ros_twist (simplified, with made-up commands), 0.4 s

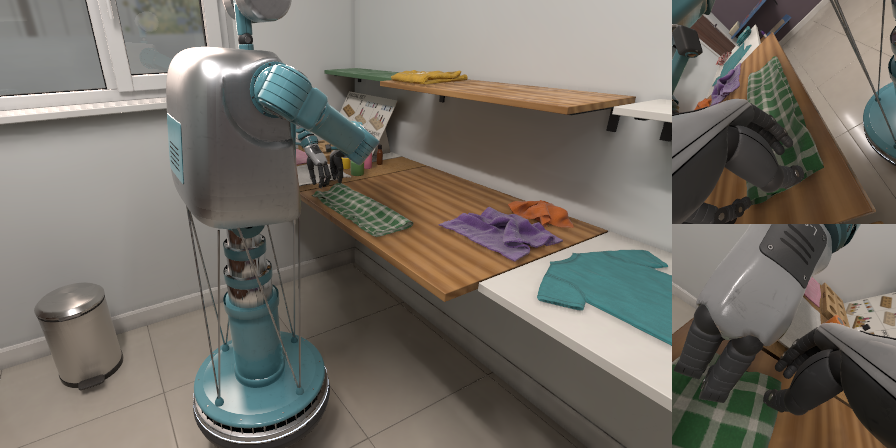R 438 201 832, 0 0 -100, 17 98 0, 28, tips 15 25 125, 21 68 125, 4 69 125. L 352 197 829, 0 0 -100, -18 98 0, 28, tips 15 -25 124, 21 -68 125, 4 -69 125. Base. Camera -309 -1121 1328, 44 80 -41, 87 -49 -2

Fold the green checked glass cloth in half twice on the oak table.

right_twist: {linear: {x: -0.007, y: 0.008, z: -0.057}, angular: {x: 0.00, y: 0.00, z: 0.00}}
right_gripper: {position: 0.029}
right_thumb: {thumb_x: 0.000, thumb_y: 0.000, thumb_z: 0.000}
right_index: {index_x: 0.000, index_y: 0.000, index_z: 0.000}
right_middle: {middle_x: 0.000, middle_y: 0.000, middle_z: 0.000}
left_twist: {linear: {x: 0.001, y: 0.010, z: -0.053}, angular: {x: 0.00, y: 0.00, z: 0.00}}
left_gripper: {position: 0.028}
left_thumb: {thumb_x: 0.000, thumb_y: 0.000, thumb_z: 0.000}
left_index: {index_x: 0.000, index_y: 0.000, index_z: 0.000}
left_middle: {middle_x: 0.000, middle_y: 0.000, middle_z: 0.000}
cmd_vel: {linear: {x: 0.000, y: 0.000}, angular: {z: 0.000}}
